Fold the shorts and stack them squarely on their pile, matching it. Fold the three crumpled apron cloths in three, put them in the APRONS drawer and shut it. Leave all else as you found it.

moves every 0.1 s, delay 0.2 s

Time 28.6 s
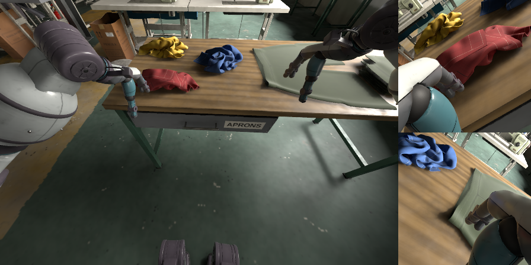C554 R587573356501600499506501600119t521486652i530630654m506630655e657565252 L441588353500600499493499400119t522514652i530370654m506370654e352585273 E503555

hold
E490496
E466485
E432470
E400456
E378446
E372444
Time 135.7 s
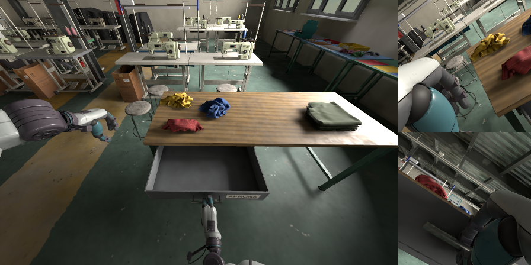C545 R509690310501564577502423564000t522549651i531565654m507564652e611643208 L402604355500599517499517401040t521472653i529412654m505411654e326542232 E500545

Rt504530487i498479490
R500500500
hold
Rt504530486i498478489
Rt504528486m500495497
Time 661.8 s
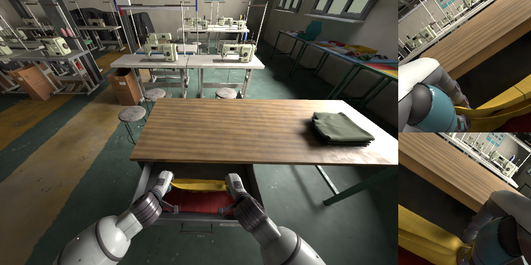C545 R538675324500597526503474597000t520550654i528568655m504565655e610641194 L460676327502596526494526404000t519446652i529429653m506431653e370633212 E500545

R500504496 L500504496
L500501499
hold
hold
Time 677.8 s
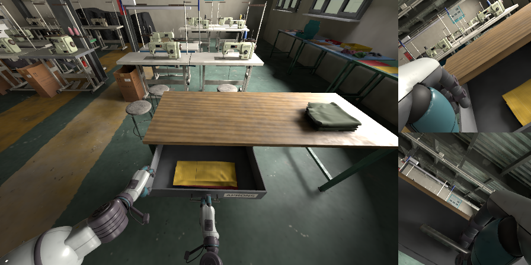C545 R507689311503564577502423564005t522545653i530570655m506571654e580645170 L440657323503593538494538408043t522474653i530410654m506410654e348608204 E500545

R500498522m500498499
R500496527
R500496530
R500496531
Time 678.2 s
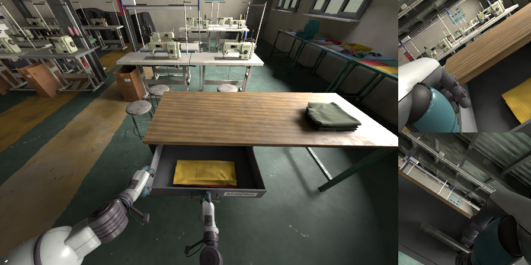C545 R507690316503564577502423564000t521545652i529562652m506565652e579647173 L440657323503593538494538408043t522474653i530410654m506410654e348608204 E500545

R501496531
R500496531
R500496531
R500496530
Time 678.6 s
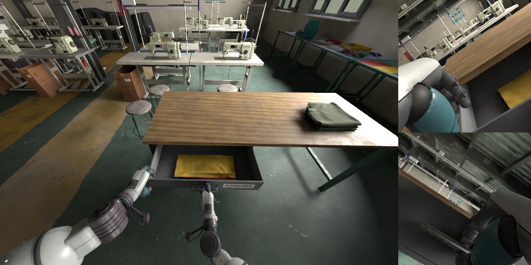C545 R507690328503564577502423564000t521545652i529562652m506565652e575651181 L439657323503593538494538408043t522474653i530410654m506410654e348608204 E500545

R500496530
R500496531
R500496531
R500496531
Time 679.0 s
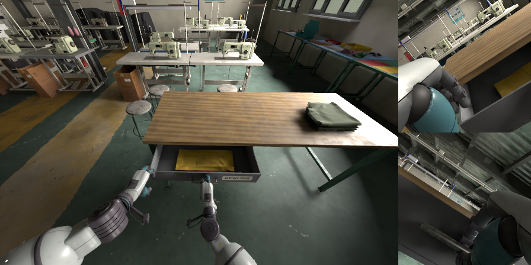C545 R507690342503564577502423564000t521545652i529562652m506565652e571655192 L439657323503593538494538408043t522474653i530410654m506410654e348608204 E500545

R500496530
R500496530
R500496530
R500496531
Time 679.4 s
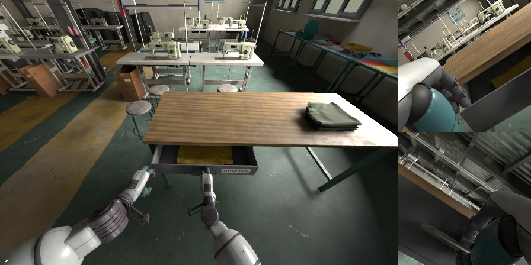C545 R508690352503564577502423564000t521546652i529562652m506565652e569657199 L439657323503593538494538408043t522474653i530410654m506410654e348608204 E500545

R500496531
R500496531
R499496529
R499495526
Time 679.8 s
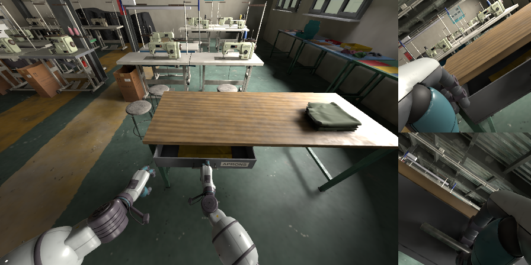C545 R508690364503564577502423564000t521546652i529562652m506565652e566658209 L439657323503593538494538408043t522474653i530410654m506410654e348608204 E500545

R499495522
R499495519
R499495516
R499496513
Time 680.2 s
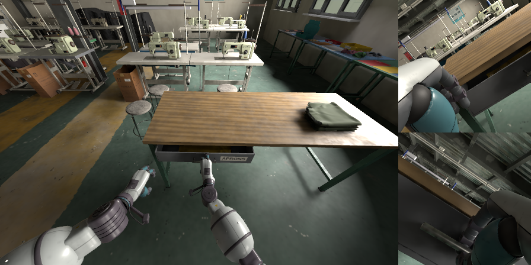C545 R508690374503564577502423564000t521545652i529562652m506565652e564659217 L439657322503593538494538408043t522474653i530410654m506410654e348608203 E500545

R499495509
hold
hold
hold
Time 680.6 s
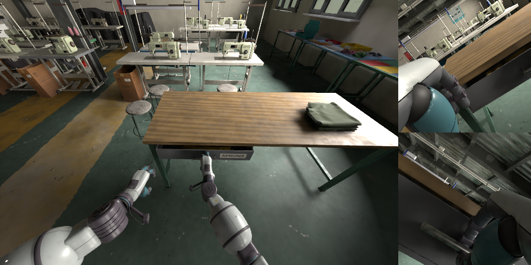C545 R509690380503564577502423564000t521545652i529562652m506565652e563659222 L439657323503593538494538408043t522474653i530410654m506410654e348608204 E500545

R499496501
R499496503e505500505
R499496505e509499510
R499496506e511499511
R499495506e510498512
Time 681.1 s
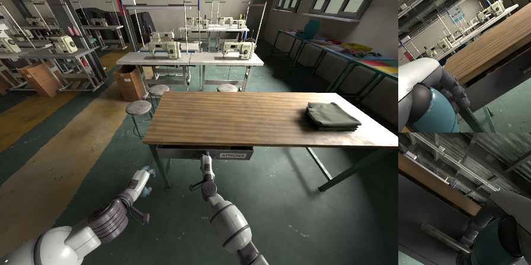C545 R509690380503564577502423564000t521545652i529562652m506565652e564659223 L440657322503593538494538408043t522474653i530410654m506410654e348608204 E500545

R499496506e510498511
R499496506e510497512
R499496506e509497512
R499496506e508498510
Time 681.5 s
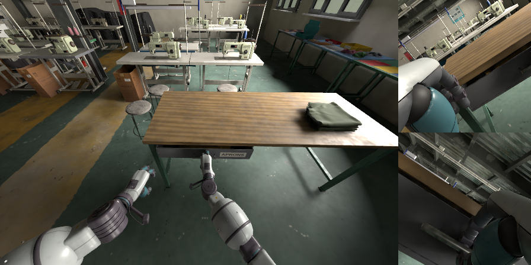C545 R509690382503564577502423564000t521546652i529562652m506565652e569658228 L439657322503593538494538408043t522474653i530410654m506410654e348607203 E500545

R500496506
R500496506
R499496506
R499496506
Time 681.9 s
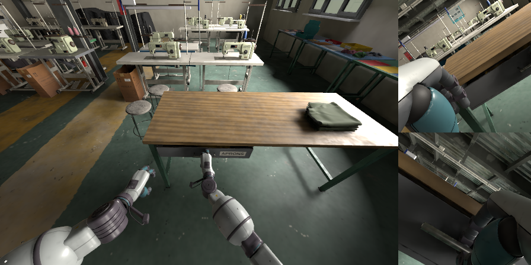C545 R509690384502564577502423564000t521546652i529562652m506565652e571657231 L439657322503593538494538408043t522474653i530410654m506410654e348607203 E500545

R500496506
R500496506
R499497506
R499497506
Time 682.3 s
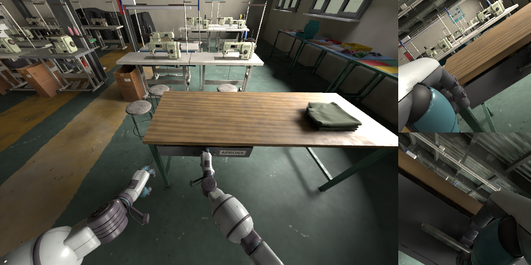C545 R509690386502564577502423564000t521546652i529562652m506565652e571657233 L439657322503593538494538408043t522474653i530410654m506410654e348607203 E500545

R500497506e505497509
R500496505e508497510
R500496504
hold
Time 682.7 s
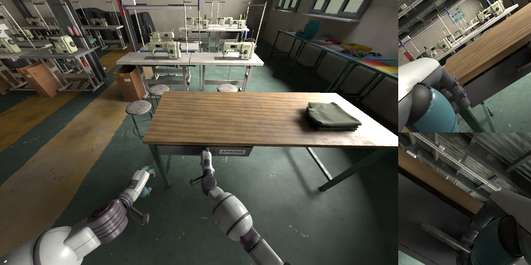C545 R509690388502564577502423564000t521546652i529562652m506565652e571657235 L440657322503593538494538408043t522474653i530410654m506410654e348607204 E500545

hold
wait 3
R500496503
R500496504
R499496505
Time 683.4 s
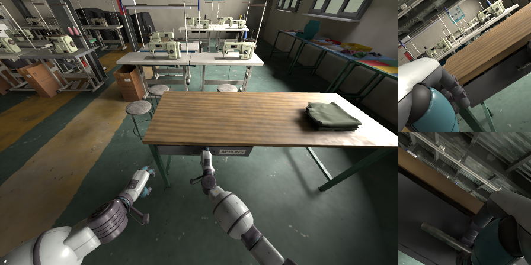C545 R509690388502564577502423564000t521546652i529561652m506565652e572656236 L440657322503593538494538408043t522474653i530410654m506410654e348607204 E500545

hold
R499495504
R500495504
hold
Rt502516495
hold
Rt502514496i500497499m500502501
R499495502t502506498i500505501m500507502
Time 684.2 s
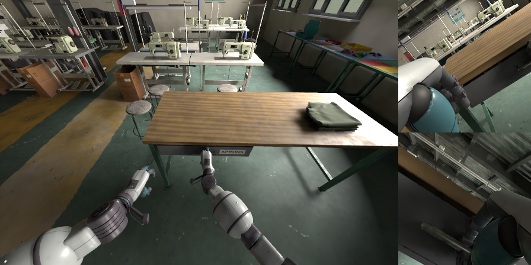C545 R509690389503564577501423564000t521545652i529560652m506564651e572656237 L440656322503593538494538408043t522474653i530410654m506410654e348607204 E500545

R499496501t501495500i501516502m499512502
Rt500489501i500519502
Rt500489501i500516502m499515504
Ri500510501m500519505
R500498503t500497500i500509501m500522505
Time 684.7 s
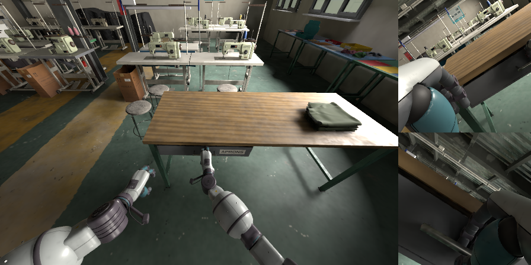C545 R509690389503564577502423564015t521536653i529575653m506568651e572656237 L440657322503593538494538408043t522474653i530410654m506410654e348608204 E500545

Rt501500500i501509502m500522505
Rt500501500i501508502m500523505
R500496504m499523505
R500492501i500507501m499523505
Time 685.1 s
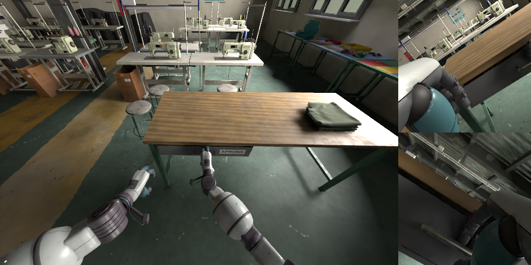C545 R509690388503564577502423564023t521534653i530580654m506574651e572656236 L440656322503593538494538408043t522474653i530410654m506410654e348607204 E500545

R500488495i500506501m499522505
R500484488499499500500m499520505
R500481482i500497500m500514503
R500479477t500503499i500496499m500499499
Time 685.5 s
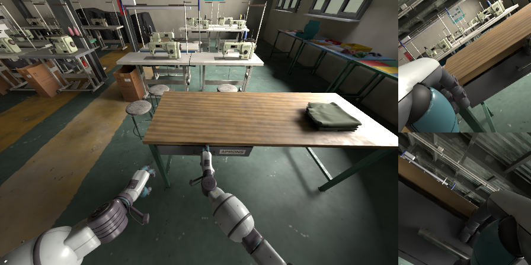C545 R509686385503564577502423564034t521534653i530587655m506590656e573657234 L440657322503593538494538408043t522474653i530410654m506410654e348607204 E500545

R501478474498500500500t501509498i500492498m501487497e512499480
R503478474497500500500t500499500i500498499m500494497
R506478476496499500500m500495499
R510480477495499500500i500501501m500496500
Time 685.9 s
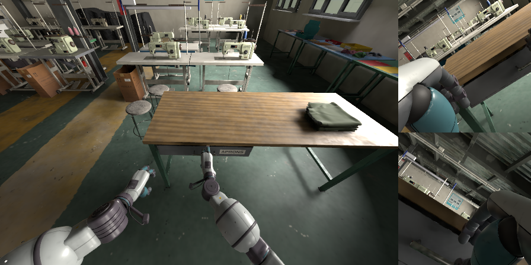C545 R509678376502565576502424565026t522539652i530581654m506590655e576657226 L440657323503593538494538408043t522474653i530410654m506410654e348608204 E500545

R513479479495499500500
R517480478495499500500m500494499e528492489
R520480479496499500500t501504499i500497499m500498499e532490491
R524481480496500500500t501500500i500501500m500497500e534488491
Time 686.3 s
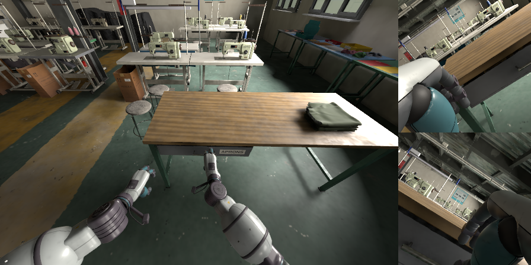C545 R514669365501571570501430571029t521534653i530582655m506585655e587654218 L440657322503593538494538408043t522474653i530410654m506410654e348608204 E500545

R527481480495500500500t500499500i500501500
R530481481495500500500
R532483483495499500500
R531486485496499500500e537481493
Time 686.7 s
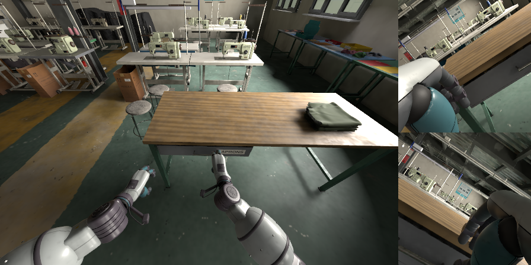C545 R525661356500575566501434575027t522534653i530582655m506582655e601648214 L439657322503593538494538408043t522474653i530410654m506410654e348607204 E500545

R528487489497500500500e533481495
R522492491497500500500e526485496
R515494495e518489498
R508498497e509495499
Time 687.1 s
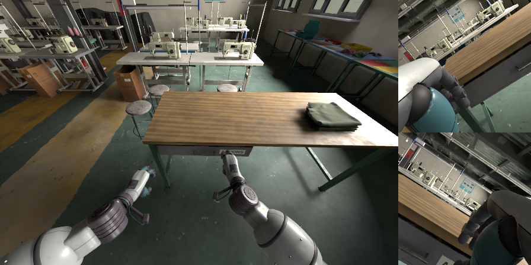C545 R535656351499578562500438578028t521534653i530582655m506582655e613643212 L439657323503593538494538408043t522474653i530410654m506410654e347608204 E500545

Re502498500
hold
hold
hold
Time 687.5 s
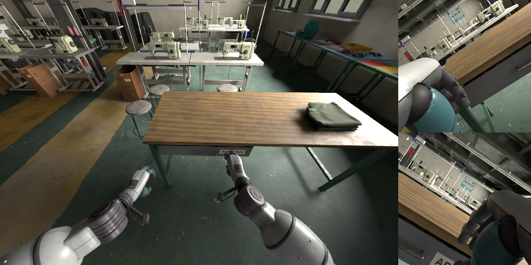C545 R538655350499579561500439579028t521534653i530582655m506582655e618639211 L440657322503593538494538408043t522474653i530410654m506410654e348607204 E500545

hold
hold
hold
hold
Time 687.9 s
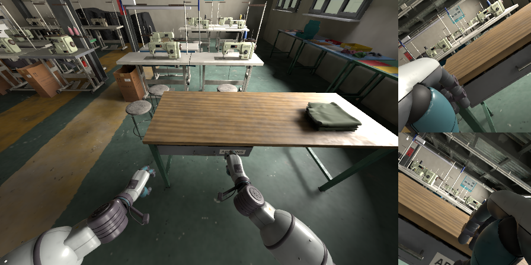C545 R538655350499579561500439579028t521534653i530582655m506582655e617639211 L440657322503593538494538408043t522474653i530410654m506410654e348607204 E500545

hold
hold
hold
hold
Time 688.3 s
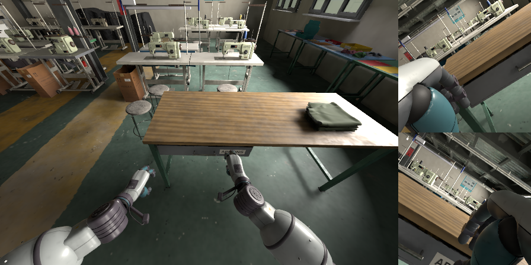C545 R538655350499579561500439579028t521534653i530582655m506582655e617639211 L440657322503593538494538408043t522474653i530410654m506410654e348607204 E500545

done
